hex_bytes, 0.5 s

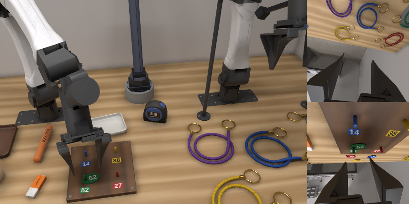R -162 549 434, 20 77 -60, 91 7 40, 60. L 293 324 537, 6 89 -44, 99 0 15, 75. Camera 611, 0 63 78, 100 0 0

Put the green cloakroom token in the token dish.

8FB8528D77A47B18E5334800800800800800800000
